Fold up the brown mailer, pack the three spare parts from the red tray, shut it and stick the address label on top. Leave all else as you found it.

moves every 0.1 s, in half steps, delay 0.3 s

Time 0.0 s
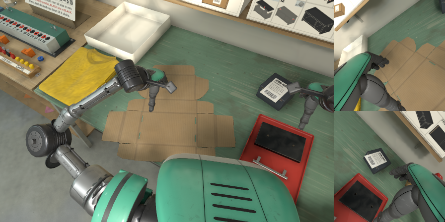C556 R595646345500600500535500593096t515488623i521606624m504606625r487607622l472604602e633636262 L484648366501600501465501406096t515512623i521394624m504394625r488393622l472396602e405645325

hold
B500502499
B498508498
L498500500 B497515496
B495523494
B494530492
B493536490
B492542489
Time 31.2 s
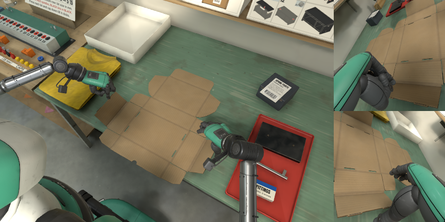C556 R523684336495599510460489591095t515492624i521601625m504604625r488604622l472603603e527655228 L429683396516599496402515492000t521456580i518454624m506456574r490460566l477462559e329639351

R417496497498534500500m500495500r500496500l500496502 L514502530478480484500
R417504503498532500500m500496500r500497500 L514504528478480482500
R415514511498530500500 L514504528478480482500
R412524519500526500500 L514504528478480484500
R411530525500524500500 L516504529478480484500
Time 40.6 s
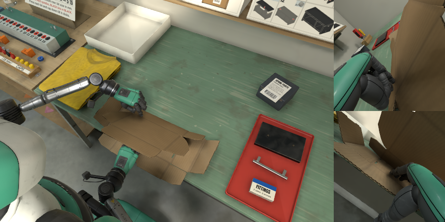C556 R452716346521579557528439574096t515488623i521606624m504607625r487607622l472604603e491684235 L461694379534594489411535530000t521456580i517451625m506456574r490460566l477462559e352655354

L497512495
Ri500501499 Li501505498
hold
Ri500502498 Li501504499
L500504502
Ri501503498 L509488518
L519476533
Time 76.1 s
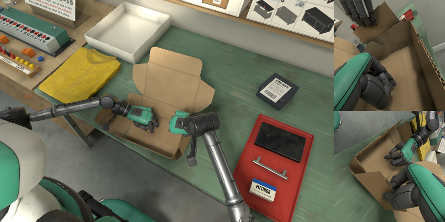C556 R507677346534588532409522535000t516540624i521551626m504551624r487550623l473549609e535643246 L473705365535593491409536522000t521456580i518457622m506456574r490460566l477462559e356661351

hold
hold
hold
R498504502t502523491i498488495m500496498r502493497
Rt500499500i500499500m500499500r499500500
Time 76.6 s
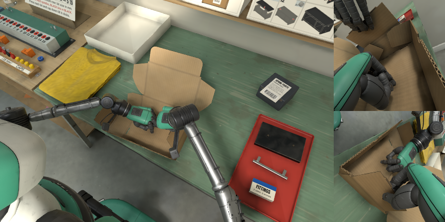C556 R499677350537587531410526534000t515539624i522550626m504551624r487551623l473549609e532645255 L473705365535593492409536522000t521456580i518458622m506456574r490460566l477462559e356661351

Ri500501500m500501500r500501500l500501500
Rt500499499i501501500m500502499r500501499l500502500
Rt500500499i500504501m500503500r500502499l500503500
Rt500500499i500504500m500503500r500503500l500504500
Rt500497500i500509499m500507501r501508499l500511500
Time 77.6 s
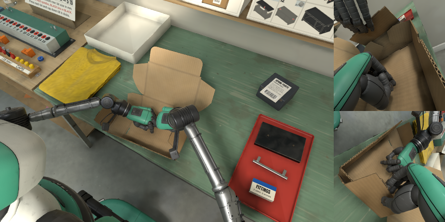C556 R498677350537588531410526534017t515529625i521563625m504560625r487561622l473561609e532645255 L473705365535593492409536522000t521456580i518457622m506456574r490460566l477462559e356661351

R519464497492514523500t500494499i500505500m500507500r500506500l500507500 L487482508
R510472502490516525500t500489499i500512500m500513500r500511500l500513500 L491466507500498500500i500502499
R499486504486516524500t500488500i500514500m500514500r500511500l500514500 L482458511i499493503
R486498510484514522500t500493500r500509500 L469452519i498491504
R479506515482514522500i500504500 L462448526i498491504
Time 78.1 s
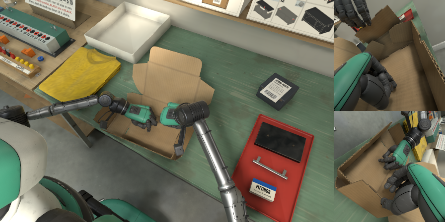C556 R501672350528593526410516541023t515526624i521565625m504564625r487565622l473567610e533644254 L471702366533594492409534521000t521456580i519463620m506456574r490460566l477462559e355660351

R477508515482514522500 L459448528
R477506515482514522500 L459448528
R480506513482516522500 L459448528e469466507
R474518514487512516500 L454456507
R463540517 L448472472
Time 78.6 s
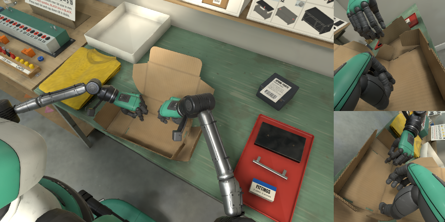C556 R495672352507600506415503553044t515517624i521576625m504576625r487576622l473578610e530646261 L461687373534594492409535521000t521456580i517452624m506456574r490460566l477462559e346653353

R455554519498502502500e483518518 L441486446
R455556519500500500500 L440490440
R463558517 L440496440
R476566510 L440508442
R487570506 L438516444
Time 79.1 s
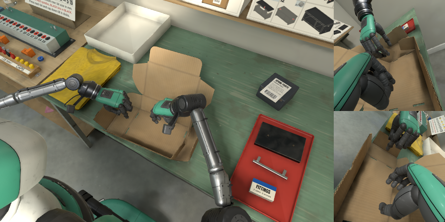C556 R485683357500600500418500557044t515517624i521576625m504576625r487576622l473578610e526650267 L446680365534594493409534521000t521456580i517452624m506456574r490460566l477462559e330643350

R494574501 L438518446
R498558500 L452516460
R500528500 L476508482
R500506500
L502500500
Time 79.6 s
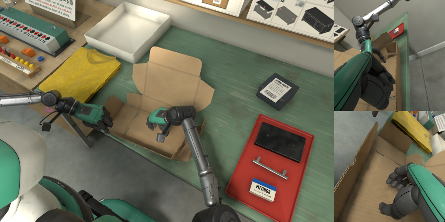C556 R481701359500600500418500557044t515517624i521576625m504576625r487576622l473578610e521657267 L431684351534594493408534521000t521456580i517452624m506456574r490460566l477462559e315626341

hold
hold
hold
hold
R500498498
hold
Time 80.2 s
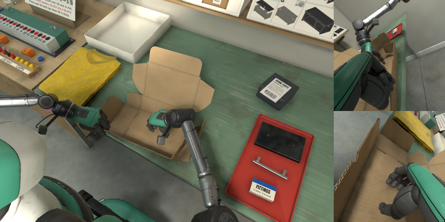C556 R481702359500600500418500557044t515517624i521576625m504576625r487576622l473578610e521657266 L430684350533594492409534521000t521456580i517452624m506456574r490460566l477462559e315626341

hold
hold
R498512500 L492514501
R496526499 L485530504
R496532501500502500500 L483534505
R496528501 L485538506
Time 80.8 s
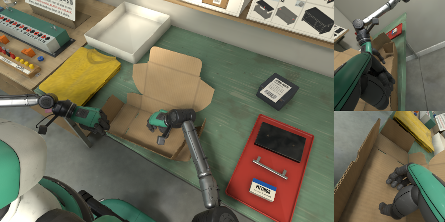C556 R481702358500600500418500557044t515517624i521576625m504576625r487576622l473578610e521657266 L430685351533594492409534521000t521455580i517452624m506456574r490460566l477462559e315626341

R498522500 L484556514
L486568524
Rt500503501 L496542540
Rt500504501i500502501 L506502552498498500500
Ri500503501 L516484555496492501500
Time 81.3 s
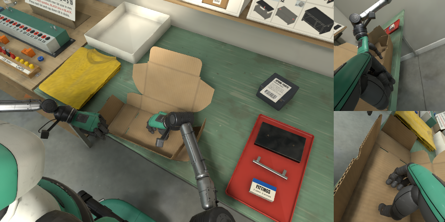C556 R481705359500600501418500558046t515515624i521575625m504576625r487576622l473578610e520659266 L425698354534594492409534521000t521455580i517452624m506456574r490460566l477462559e315630340

Rt500505500 L527480551494486499500m501501500
Rt500505500i500504500 L538480542494482499500e520516515
L545482533494482499500e524518518
Rt500506500 L553488524492482497500e528524518
Ri500504501 L556496517492482497500
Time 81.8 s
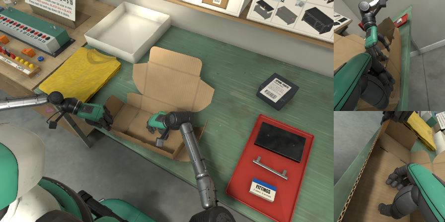C556 R481705359501600500418500558045t515515625i521575625m504576625r487576622l473578610e520658267 L429696365535593491408536514000t521456580i517453624m506456574r490460566l477462559e318636342

Rt500506500 L558502505494484499500
L556508492494484499500i500498501
Rt500507500 L552510480494482497500
L545512469492482497500i500497501
Rt499507499i500505500 L537512459492484499500
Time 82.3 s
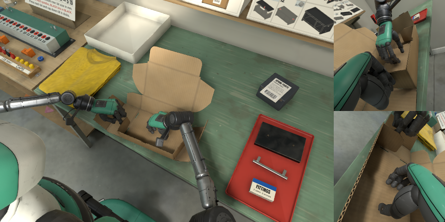C556 R481705359501600500418501558045t515516625i521575625m504576625r487576622l473578610e520658267 L444694369538592491407538496000t521456580i517454624m507457574r490460566l477462559e326642346

L529512458494484499500i499498501
L516508474496490497500
Rt499507499 L505504493
Ri500504501
Rt499508499
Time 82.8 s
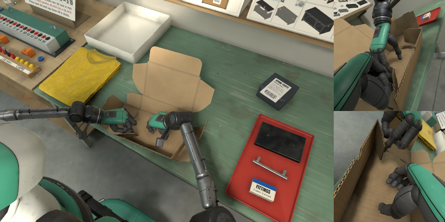C556 R481705359501600500418501558045t515516624i521576625m504576625r487576622l473578610e520658267 L454698359541591491410539480000t521456580i517451625m507457574r490460566l477462559e331649346

Li500501500
L499500508498498500500
Rt499508500 L485494530494488499500
L470490552490478498500
Rt499508500 L456490550488472498500
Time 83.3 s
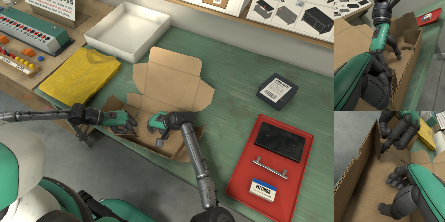C556 R481705359500600500418500558045t515516624i521576625m504576625r487576622l473578610e520659266 L454697359542590491410539479000t521456580i517451625m507457574r490460566l477462559e330649346

L448492538488470496500
L440492523486470496500
Rt499509499 L441494515486470496500
L459492530486470498500
L480488554486468498500
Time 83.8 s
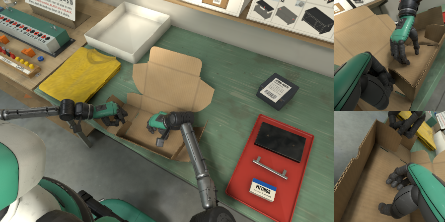C556 R481705359501600500418500558045t515517625i521576625m504576625r487576622l473578610e520658266 L441694369547588493420538454000t521456580i517452624m507457574r490460566l477462559e320642341

Ri500504501 L490486565486468496500
L492488568488468496500
L492490566488468498500
L494492564486470498500
L500498563486470496500
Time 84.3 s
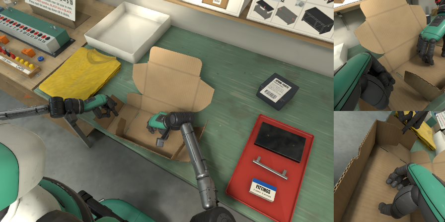C556 R481705359500600500418500558044t515517625i521576626m504576625r487576622l473578610e520658266 L435691380551586496436534431000t521456580i517452624m507457574r490460566l477462559e317643336

L507504562488468496500
Ri500505500 L509508560488468498500
L513512561488472498500
Rt500507499 L526530565492482499500
L538544569
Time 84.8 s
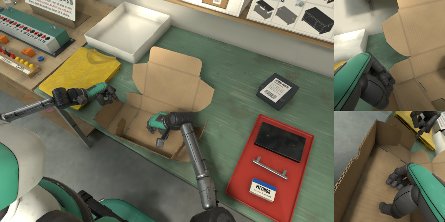C556 R481705359500600501418500558043t515518624i521576626m504576625r487576622l473578610e520659266 L435690398555584501463525410000t521456580i517452624m507457574r490460566l477462559e325656334

Rt500506499 L545548562
L546542544
L544526503502500500500
Rt500506500 L539510470
L525504471
